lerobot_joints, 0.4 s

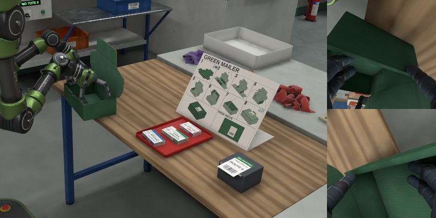R joints -33 -1 113 -59 -77 -128, 522 -122 859, 34 -32 -88, -80 39 -45, 79, tips 0 -49 145, 12 48 147, -12 47 147. L joints -5 4 113 11 -70 -148, 560 91 866, 11 -52 -85, 97 25 -3, 79, tips 0 48 146, 12 -48 147, -12 -48 147. Torso joints 564. Base. Camera -458 -1594 1748, 61 65 -46, 75 -65 7
{"right_j1.pos": -32.7, "right_j2.pos": -0.7, "right_j3.pos": 112.9, "right_j4.pos": -58.8, "right_j5.pos": -77.4, "right_j6.pos": -128.2, "right_grip.pos": 63, "right_thumb_x.pos": 0.0, "right_thumb_y.pos": -48.5, "right_thumb_z.pos": 145.4, "right_index_x.pos": 11.5, "right_index_y.pos": 48.2, "right_index_z.pos": 146.7, "right_middle_x.pos": -11.5, "right_middle_y.pos": 47.4, "right_middle_z.pos": 146.9, "left_j1.pos": -4.7, "left_j2.pos": 4.2, "left_j3.pos": 113.0, "left_j4.pos": 11.2, "left_j5.pos": -70.3, "left_j6.pos": -148.0, "left_grip.pos": 63, "left_thumb_x.pos": 0.0, "left_thumb_y.pos": 48.4, "left_thumb_z.pos": 145.8, "left_index_x.pos": 11.5, "left_index_y.pos": -48.2, "left_index_z.pos": 146.7, "left_middle_x.pos": -11.5, "left_middle_y.pos": -47.6, "left_middle_z.pos": 146.8, "t1.pos": 564.4, "forward.pos": 0.0, "left.pos": 0.0, "turn_left.pos": 0.0}

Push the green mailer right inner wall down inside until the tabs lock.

{"right_j1.pos": -28.4, "right_j2.pos": 0.2, "right_j3.pos": 110.7, "right_j4.pos": -50.1, "right_j5.pos": -76.6, "right_j6.pos": -132.4, "right_grip.pos": 63, "right_thumb_x.pos": 0.0, "right_thumb_y.pos": -48.8, "right_thumb_z.pos": 145.3, "right_index_x.pos": 11.5, "right_index_y.pos": 48.7, "right_index_z.pos": 146.8, "right_middle_x.pos": -11.5, "right_middle_y.pos": 47.8, "right_middle_z.pos": 146.9, "left_j1.pos": -4.7, "left_j2.pos": 4.5, "left_j3.pos": 112.5, "left_j4.pos": 11.1, "left_j5.pos": -70.3, "left_j6.pos": -148.0, "left_grip.pos": 63, "left_thumb_x.pos": 0.0, "left_thumb_y.pos": 48.7, "left_thumb_z.pos": 145.8, "left_index_x.pos": 11.5, "left_index_y.pos": -48.3, "left_index_z.pos": 146.7, "left_middle_x.pos": -11.5, "left_middle_y.pos": -47.1, "left_middle_z.pos": 146.9, "t1.pos": 564.2, "forward.pos": 0.0, "left.pos": 0.1, "turn_left.pos": 0.0}
